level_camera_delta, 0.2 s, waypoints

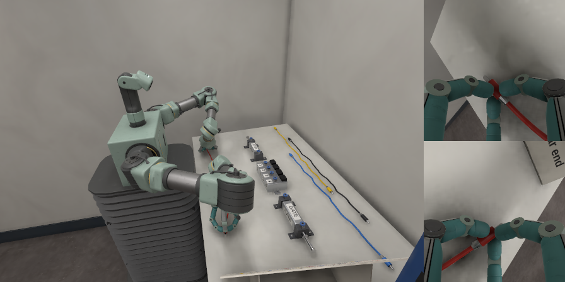R -13 696 542, 0 79 -61, -87 -30 -39, 11, tips 0 -15 132, 8 5 130, -13 8 134. L -97 695 1147, -16 79 59, 94 31 -16, 11, tips 0 15 132, 9 -5 132, -12 -8 133. Base. Camera 718, -5 49 87, 100 9 0

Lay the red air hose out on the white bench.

R496512494500500500498i500500500m501500499 L496512502500500500498t500500500i500500500m500501500 B500501500
